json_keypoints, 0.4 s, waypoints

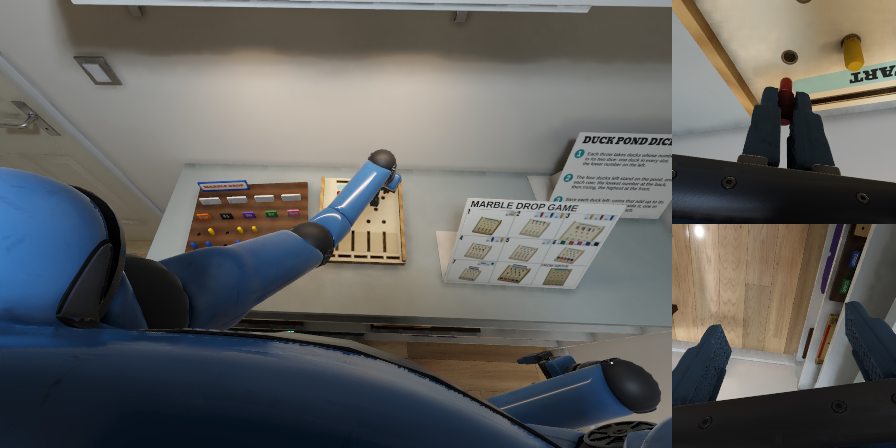R 236 -438 127, 0 0 -100, 82 58 0, 94. L 705 31 114, 39 -11 -91, 26 97 0, 12. Base. Camera 94 19 876, 48 15 -87, 30 -95 0
{"right": {"points": [235.4, -438.4, 246.8, 189.0, -471.0, 126.7, 282.0, -405.2, 127.0]}, "left": {"points": [657.7, 43.9, 223.6, 708.9, 46.7, 113.9, 700.5, 15.3, 114.0]}, "base": [0.0, 0.0, 0.000]}

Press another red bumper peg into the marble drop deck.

{"right": {"points": [235.2, -438.1, 247.1, 188.8, -470.7, 126.9, 281.8, -404.9, 127.2]}, "left": {"points": [657.0, 46.1, 211.9, 706.7, 43.0, 102.3, 701.4, 23.3, 102.3]}, "base": [0.2, 0.1, 0.000]}
